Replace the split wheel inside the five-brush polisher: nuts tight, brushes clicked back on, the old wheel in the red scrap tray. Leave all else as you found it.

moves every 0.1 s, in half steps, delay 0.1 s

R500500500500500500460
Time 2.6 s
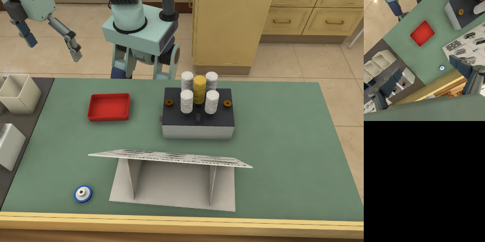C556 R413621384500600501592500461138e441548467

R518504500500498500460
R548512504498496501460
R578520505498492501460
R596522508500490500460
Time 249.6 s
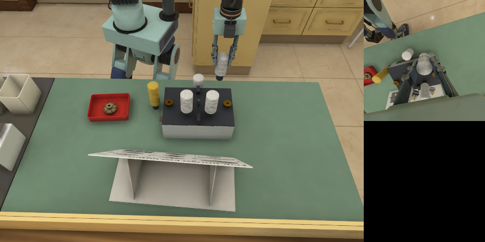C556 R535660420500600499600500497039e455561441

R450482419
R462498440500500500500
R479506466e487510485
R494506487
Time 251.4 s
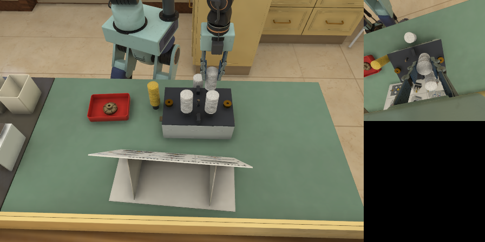C556 R525662404500600500600500497039e449563437

R500520500
R500526500
R500530500
R500526500
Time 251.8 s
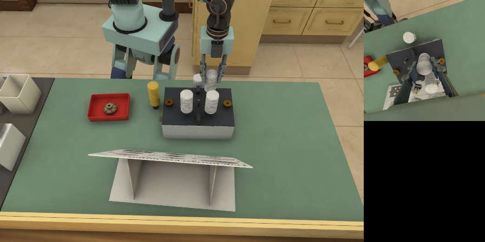C556 R525666404500600500600500497039e449564436

R500526500
R500522500
R500518500
hold
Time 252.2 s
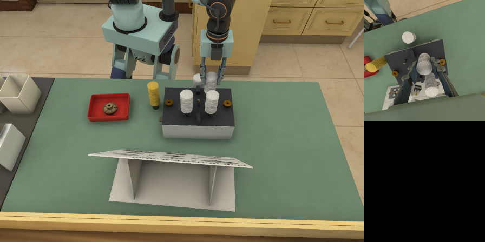C556 R525668404500600500600500497039e450565435

hold
R500506500
R500496500
R500494500
R500494500
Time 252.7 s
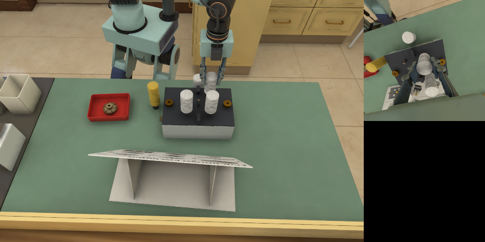C556 R525668404500600500600500497039e450564435

hold
hold
R500496500500500500518
hold
hold
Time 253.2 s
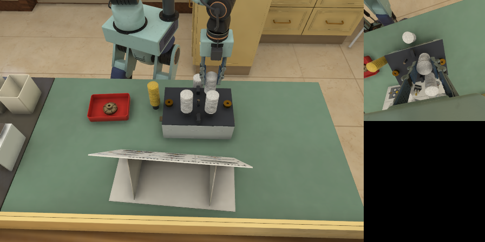C556 R525667404500600500600500497045e450564435

hold
hold
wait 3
R500474500e493496504
R500446500
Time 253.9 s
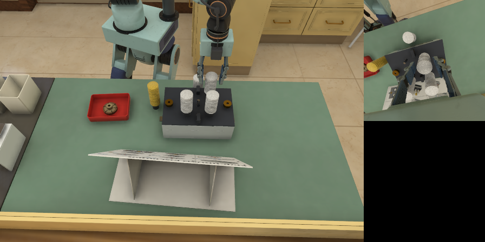C556 R525667404500600500600500497058e450564435

R498424504
R496420511
R484454537
R472500560
